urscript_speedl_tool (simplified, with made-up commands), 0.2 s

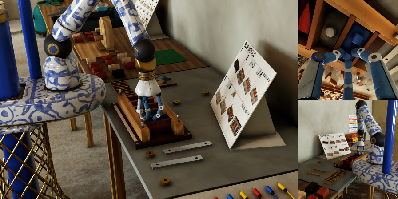R -44 705 1598, 1 100 -1, 26 -1 -96, 17, tips 0 -18 146, 14 8 147, -14 8 146. Base. Camera 1638, -2 37 93, 100 7 0

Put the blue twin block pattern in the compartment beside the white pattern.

speedl(in_tool([0.000, 0.000, -0.005, 0.00, 0.00, 0.00]), a=5)
rq_move(248)
set_thumb([0.000, -0.033, 0.013])
set_index([0.051, 0.025, 0.025])
set_middle([-0.043, 0.018, 0.020])
set_base([0.000, 0.000, 0.00])
